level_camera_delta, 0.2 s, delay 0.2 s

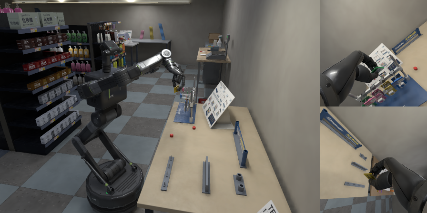R 109 430 1263, -13 90 -41, 87 -9 -48, 6, tips 15 35 124, 24 56 125, 6 56 125, -10 43 56, -22 42 51. L 157 475 1686, 39 91 -15, -85 42 33, 6, tips 15 -35 125, 24 -56 126, 6 -57 125, -10 -43 56, -22 -42 51. Base. Camera 827, 0 40 92, 100 -1 0

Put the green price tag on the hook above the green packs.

R499499501500500500494t501511497i499495498m499495498r500500500l501499501 L499500501500500500494t502487495i498507497m500505498r500501500l501501501 B461598582
